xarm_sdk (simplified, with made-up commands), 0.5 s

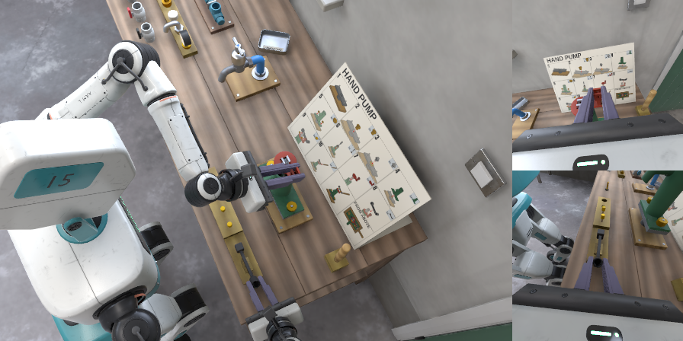R 331 -243 35, 10 76 -64, 99 -13 0, 22. L 527 -102 284, 86 -12 -50, -14 -99 0, 17. Base. Camera 212 -410 1375, 20 31 -93, 85 -53 1
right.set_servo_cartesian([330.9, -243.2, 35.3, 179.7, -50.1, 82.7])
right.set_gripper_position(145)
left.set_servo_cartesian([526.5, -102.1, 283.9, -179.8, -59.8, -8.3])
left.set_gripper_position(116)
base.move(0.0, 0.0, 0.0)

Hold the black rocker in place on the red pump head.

right.set_servo_cartesian([330.8, -243.2, 35.4, 179.7, -50.1, 82.7])
right.set_gripper_position(77)
left.set_servo_cartesian([526.3, -102.3, 272.6, -179.4, -59.9, -8.6])
left.set_gripper_position(55)
base.move(-0.1, -0.1, 0.0)
